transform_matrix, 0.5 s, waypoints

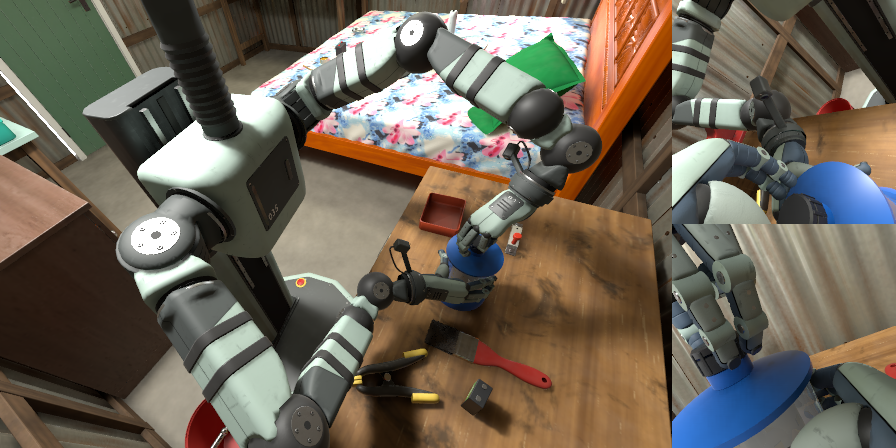R 502 43 860, 35 90 -25, 93 -36 0, 81, tips 14 -16 99, 18 91 103, 3 89 105, -11 88 101. L 505 47 937, 0 0 -100, 70 72 0, 44, tips 13 -11 104, 20 -68 106, 5 -68 105, -8 -33 55. Base. Camera 429 -348 1398, -31 59 -75, 93 37 -10
right matrix: 0.088 0.933 0.349 0.502 0.232 -0.360 0.903 0.043 0.969 0.002 -0.248 0.860; gripper: 0.081; thumb: 0.014 -0.016 0.099; index: 0.018 0.091 0.103; middle: 0.003 0.089 0.105; ring: -0.011 0.088 0.101
left matrix: -0.717 0.697 -0.004 0.505 0.697 0.717 0.005 0.047 0.006 0.000 -1.000 0.937; gripper: 0.044; thumb: 0.013 -0.011 0.104; index: 0.020 -0.068 0.106; middle: 0.005 -0.068 0.105; ring: -0.008 -0.033 0.055
base: 0.000 0.000 0.000

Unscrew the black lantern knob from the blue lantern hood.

right matrix: 0.093 0.933 0.349 0.504 0.232 -0.361 0.903 0.043 0.968 -0.003 -0.250 0.856; gripper: 0.070; thumb: 0.012 0.010 0.105; index: 0.017 0.075 0.107; middle: 0.003 0.076 0.106; ring: -0.011 0.079 0.102
left matrix: -0.716 0.698 -0.005 0.506 0.698 0.717 0.005 0.046 0.007 0.000 -1.000 0.936; thumb: 0.013 -0.012 0.104; index: 0.020 -0.067 0.106; middle: 0.005 -0.067 0.105
